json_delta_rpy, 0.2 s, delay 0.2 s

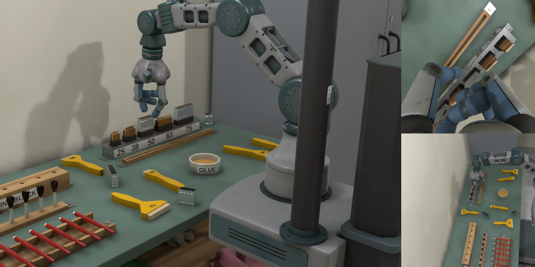R 642 -117 129, 10 -2 -99, 99 -11 10, 30, tips 0 -27 158, -15 0 128, 0 22 158, 23 0 97. Base. Camera -534 1012 615, 62 -72 -33, -75 -66 2

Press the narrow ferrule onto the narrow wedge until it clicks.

{"arm": {"position": {"x": -44.5, "y": 26.0, "z": 1.6}, "rotation": {"roll": -0.6, "pitch": 2.2, "yaw": -8.1}}}
